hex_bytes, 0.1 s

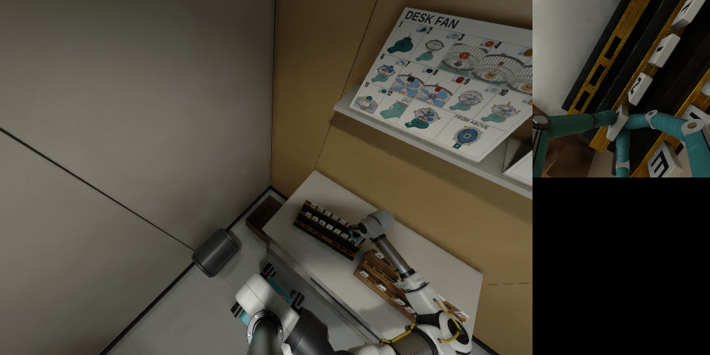R 486 1030 270, -1 100 -2, 53 2 85, 3, tips 0 -11 197, 3 5 196, -4 5 196. Base. Camera 1126, 0 83 56, 100 0 0

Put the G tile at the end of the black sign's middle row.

7F77FB7F8800800800FFF80079881A87484D82778C840827800800800
